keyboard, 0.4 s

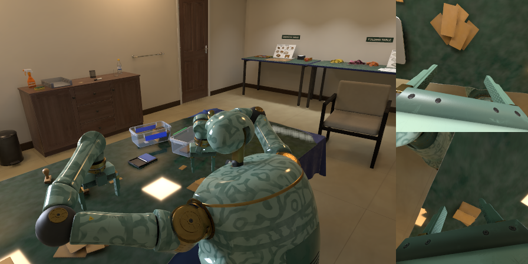R 14 605 1052, 0 100 0, -100 0 -4, 75. L -343 568 790, 0 100 0, 75 0 66, 110. Base. Camera 800, -1 38 93, 100 1 0

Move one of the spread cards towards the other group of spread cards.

R> d1 f35 w41 e34
